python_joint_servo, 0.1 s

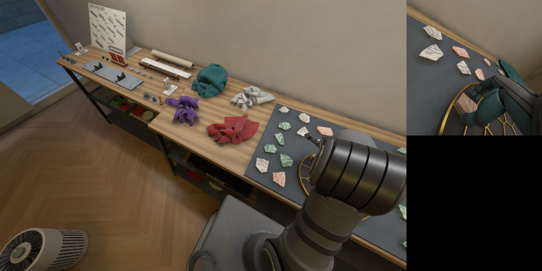R joints -33 23 -42 117 -23 15 62, 507 -89 49, 4 3 -100, 73 -68 1, 39, tips 12 13 105, 18 65 105, 3 65 105. Torso joints 474. Base. Camera 1 196 635, 49 29 -82, 51 -86 0
arm.servo_j([-0.568, 0.409, -0.733, 2.049, -0.403, 0.258, 1.082])
arm.gripper.move(0.039)
arm.move_thumb(0.012, 0.013, 0.105)
arm.move_index(0.018, 0.065, 0.105)
arm.move_middle(0.003, 0.065, 0.105)
torso.move(0.474)
base.move(0.000, 0.000, 0.000)

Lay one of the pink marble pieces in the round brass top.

arm.servo_j([-0.571, 0.401, -0.735, 2.049, -0.404, 0.266, 1.080])
arm.move_index(0.018, 0.066, 0.105)
